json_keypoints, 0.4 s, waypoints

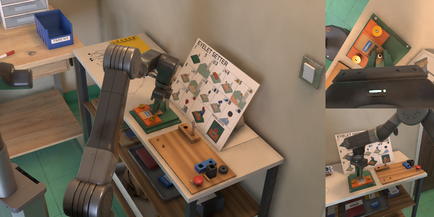R 658 229 46, -9 23 -97, 94 35 0, 20. Base. Camera -493 -709 1136, 63 50 -59, 62 -79 0
{"arm": {"points": [668.7, 202.0, 162.6, 639.4, 222.2, 46.2, 677.2, 236.2, 46.1]}, "base": [0.0, 0.0, 0.000]}

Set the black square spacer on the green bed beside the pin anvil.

{"arm": {"points": [670.4, 196.1, 185.3, 641.0, 216.3, 69.0, 678.8, 230.2, 68.8]}, "base": [-0.1, -0.1, 0.000]}
